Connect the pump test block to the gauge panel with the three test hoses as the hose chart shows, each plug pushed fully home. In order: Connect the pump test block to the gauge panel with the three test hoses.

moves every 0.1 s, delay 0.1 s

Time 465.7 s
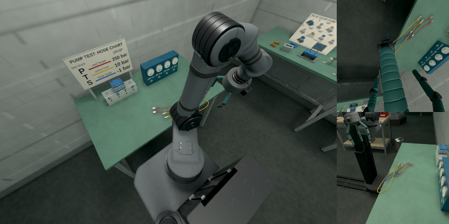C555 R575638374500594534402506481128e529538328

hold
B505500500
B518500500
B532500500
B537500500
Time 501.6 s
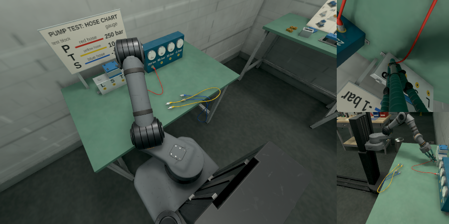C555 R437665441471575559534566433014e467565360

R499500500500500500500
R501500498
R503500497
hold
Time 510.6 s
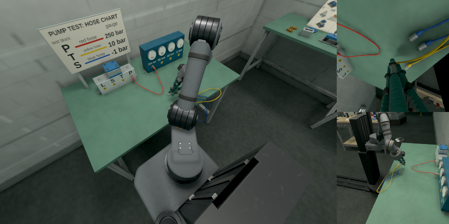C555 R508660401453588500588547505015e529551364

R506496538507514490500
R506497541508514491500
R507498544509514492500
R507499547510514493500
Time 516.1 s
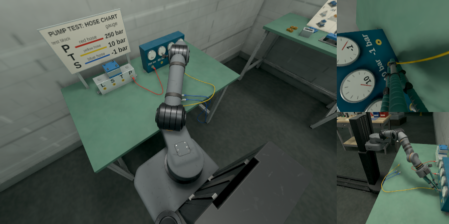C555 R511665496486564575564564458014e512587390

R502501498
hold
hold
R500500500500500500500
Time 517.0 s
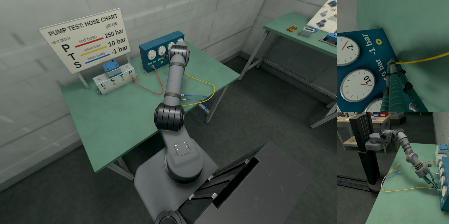C555 R511665496485564576564564459014e513588389

hold
hold
hold
hold
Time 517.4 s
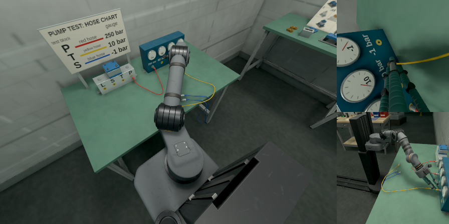C555 R511665496485564576564564459026e513588389

R501499499
R503497495
R504493490499501499500
R503488486
R502485484498499498507
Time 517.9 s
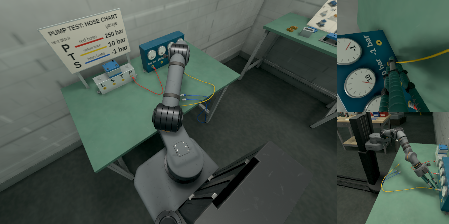C555 R512664493486564575565564458026e513586388

R502486481495497495500
R503488476492495491500
R505490465490493489500
R504492455488492490500
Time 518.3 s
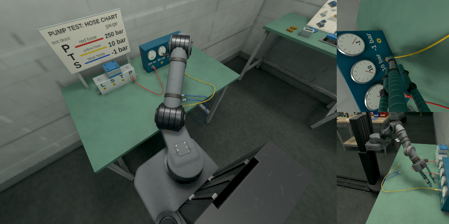C555 R514657483489571569573554457033e513574383

R504494449488492491500
R504497447488491493500
R504499447488491496500
R504500446488491497500
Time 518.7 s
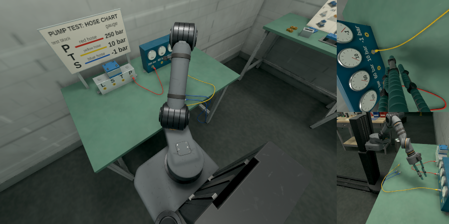C555 R515654462490582556584538460033e514560374

R504501445489491499500
R503502446489490501500
R503503447489489502500
R502504447490489503500
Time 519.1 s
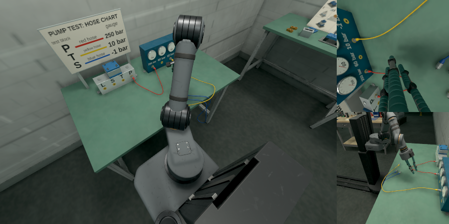C555 R516653439484590541589531467033e517551364

R501504447490488505500
R501505447491488507500
R501506449491487508500
R501507450492487509500
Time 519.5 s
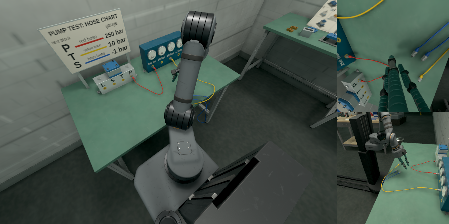C555 R517655415471592526591535479033e523546357

R500508453493486511500
R499508458494486512500
R499508462494487512500
R498509467495487512500
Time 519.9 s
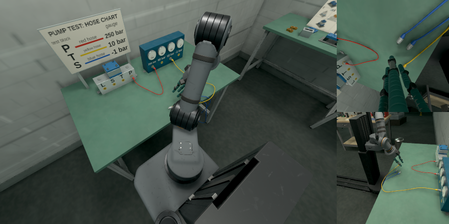C555 R516658396452587511587548493033e533546355

R497511471496487512500
R497511478497488512500
R496511485497488511500
R497510491498491509500
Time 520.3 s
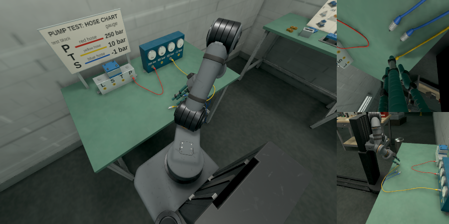C555 R515663384437577496577563506033e545553362

R498506496499496505500
hold
hold
hold
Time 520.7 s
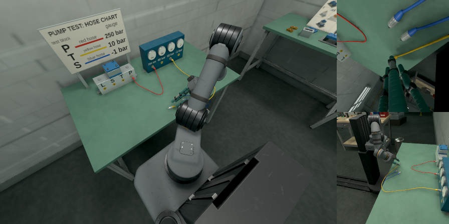C555 R514665383432573491572568510033e550558367

R496507499
R492513497500499499500
R490515497
R491513498
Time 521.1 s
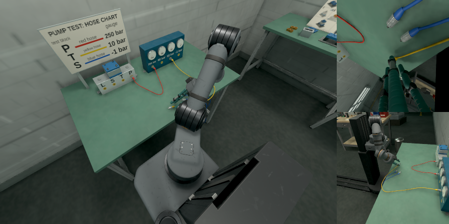C555 R512668382433573491573568510033e549559368

R494510498
R497507499500500500467
R499505500
R500504501
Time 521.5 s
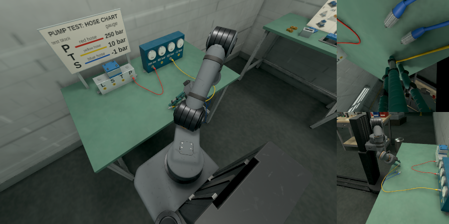C555 R509673381433573490573568510032e549562371

R499503501
R499502501
R500501500
R500500500
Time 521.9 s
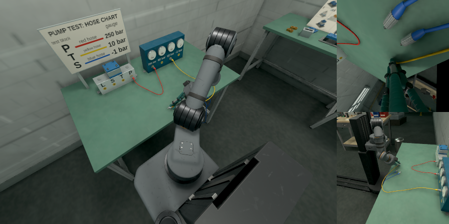C555 R509673382433573490573568510016e549563372

R500496500
R500490500
R500483499
R500479499
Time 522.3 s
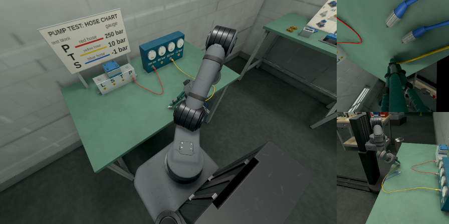C555 R509670382433574491573568510015e548562370

R500486499
hold
hold
hold
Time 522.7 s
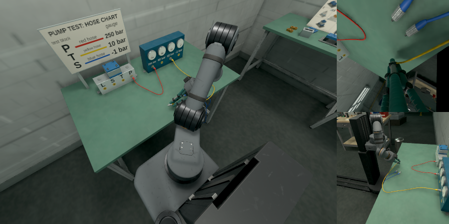C555 R509666381433574490573568510015e546557367

hold
hold
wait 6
R498492502500505496500
R495485503500510491500
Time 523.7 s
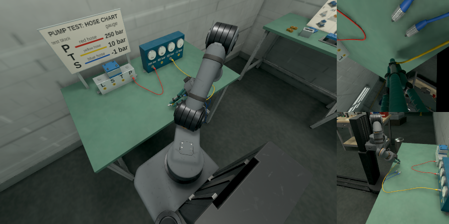C555 R509666381433573490573568510015e546558367

R488482505500513489500
R482483508500514489500
R477485511500514489500
R472487513501515490500
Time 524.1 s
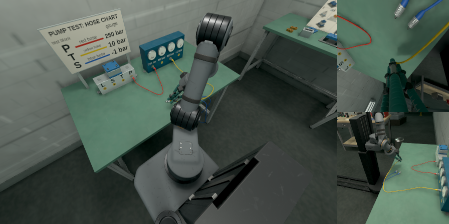C555 R505659384444583502583556496015e532546355

R467488515502515491500
R463490517502516492500
R459492519503517493500
R456494521504517494500
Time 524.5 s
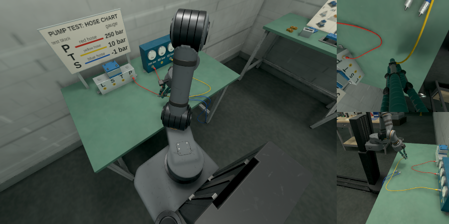C555 R491653391459590515587543476015e512540344

R453496522505516496500
R453498523505516498500
R452500524506516500500
R452501524506515502500
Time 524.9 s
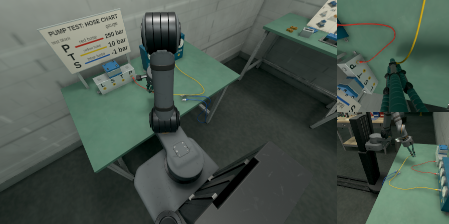C555 R471652401472591530582539458015e494540339

R452503524506515504500
R453505525506514506500
R458506523506512507500
R463507521505511508500
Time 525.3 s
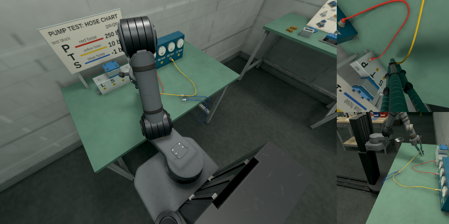C555 R449654411475587543568547444015e479545343

R465508521506511509500
R468513522506511511500
R473515521505511512500
R481515518505509511500
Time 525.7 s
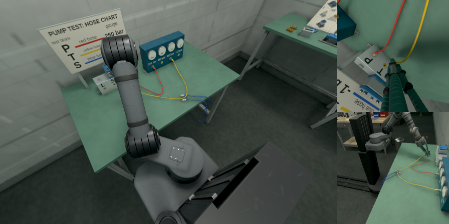C555 R434659420471580552551559438015e465557341

R488513513504506509500
R496507507502503505500
hold
hold
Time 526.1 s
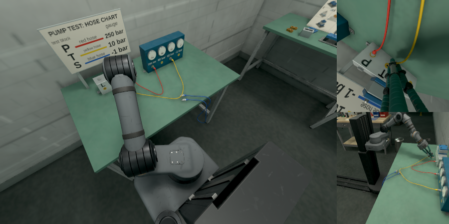C555 R427664425467574559537568436015e462569340

hold
hold
hold
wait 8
R497499502499500499500
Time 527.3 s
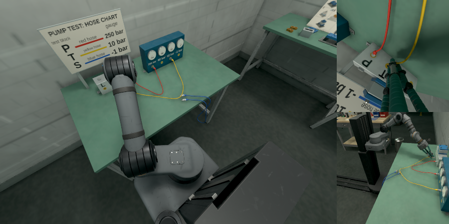C555 R428665425467574559536568436015e462569340

R495498504498500498500
R495499505
R496499505499500500500
R495499506
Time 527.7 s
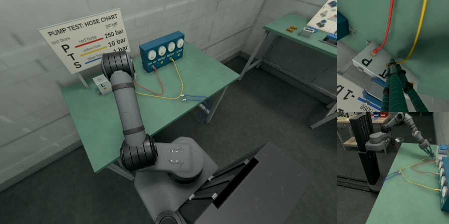C555 R426664427468575558538566435015e461567343

R494499507
R493500507
R492499507501500501500
R491499509
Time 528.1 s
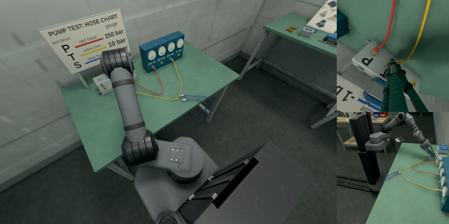C555 R424664430469576557538565434015e459567346

R490498509
R490498509
hold
hold
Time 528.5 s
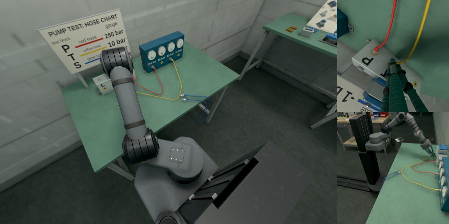C555 R423664431469576557538565434015e459567348

hold
R496499503501500501500
R499500501500500500500
R501501499
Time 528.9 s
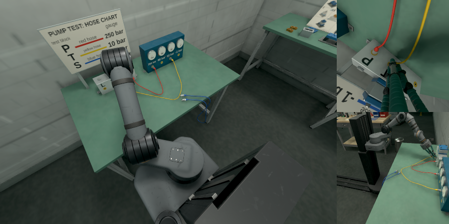C555 R423664430469576557538565434015e459567347

R502501498
R502501498
hold
hold
R500500500500500500500
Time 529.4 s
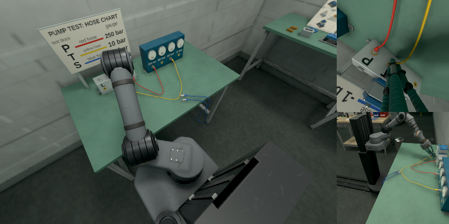C555 R424664430469576557538565434015e459567346

hold
hold
hold
R501500500500500500512
hold
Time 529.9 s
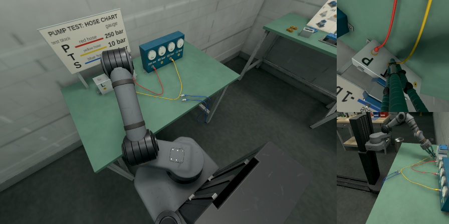C555 R424664430469576557538565434015e459567347

hold
hold
R500499499
R502496495
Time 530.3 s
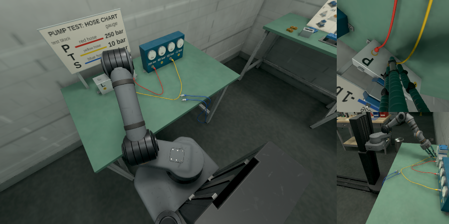C555 R424664430469576557538565434027e460567347

R505492491
R506486489500501499500
R505485490
R502491495499500500500
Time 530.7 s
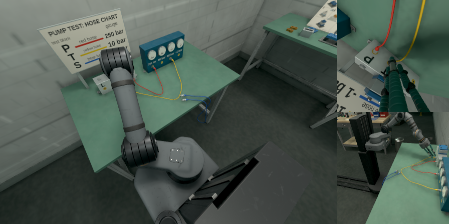C555 R426661427469576557538565434027e461564343

R501498499e501501499
Re500505496
hold
Re500503496
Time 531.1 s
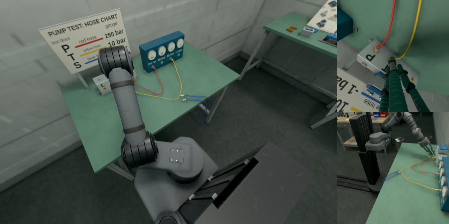C555 R426658426469576557538565434027e461562341

R502499500500499499506
R510494496499497495500
R517490493497496491500e508474507
R528490492496495490500e517470511
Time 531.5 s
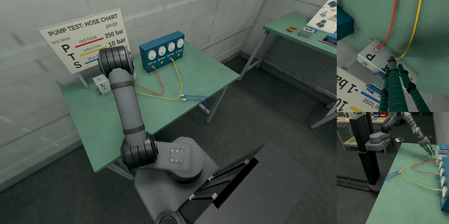C555 R428657425471578556541563434033e462560341

R541491490496493490500e528471510
R552494489495492491500e534478506
R556496489495491492500e534485503
R556499489495491493500
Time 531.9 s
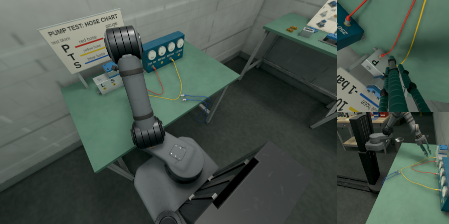C555 R444653421478584549556552436033e472549343

R556500490495491495500
R556502491495491497500
R556502492496490498500
R555503492497490499500
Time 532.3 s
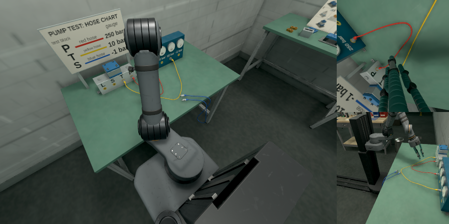C555 R468652416478589541568544441033e486545344

R554504492497490500500
R555504493497490502500
R554505493497489503500
R554506493498489504500
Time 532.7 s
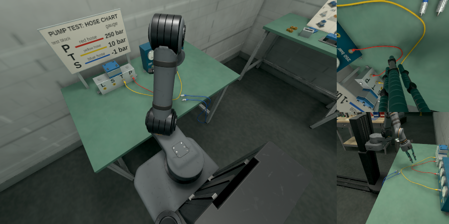C555 R492653413472590533576542451033e503544348

R553507493498488506500
R552508493499487508500
R552510494500487509500
R549511494500486510500
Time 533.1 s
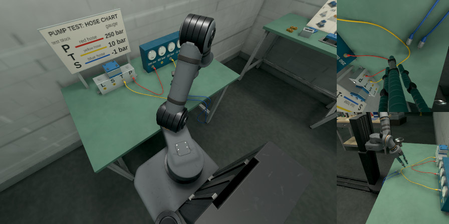C555 R516656409459588524580548465033e525548356

R541513495501486512500
R531515496502487512500
R519515497502488511500
R507512499502491509500
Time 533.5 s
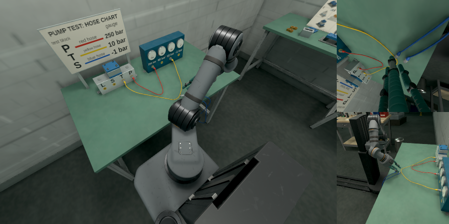C555 R534662406440579514577562482033e552561365

R501506500
hold
hold
R500500500
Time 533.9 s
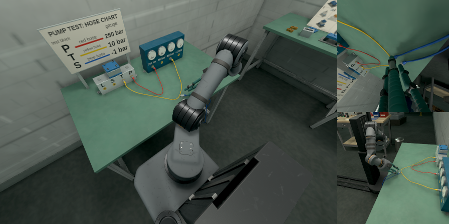C555 R536665406433573510572568489033e559568368

hold
hold
R496507500
R493514501
